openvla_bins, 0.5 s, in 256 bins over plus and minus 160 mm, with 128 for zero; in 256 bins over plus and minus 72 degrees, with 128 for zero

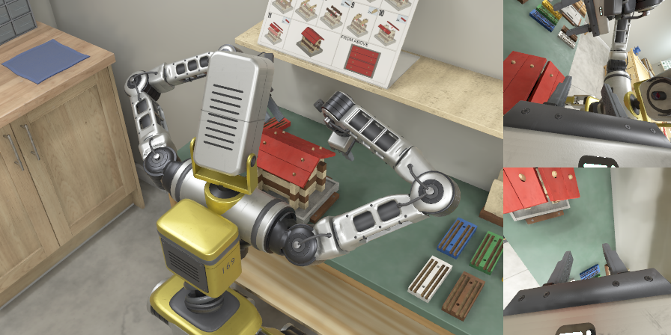R 267 -56 1451, 34 37 86, 50 -85 17, 56. L 55 -133 1474, 54 80 -27, -55 9 -83, 56. Base. Camera 1198, -4 -75 -66

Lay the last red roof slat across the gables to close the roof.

done
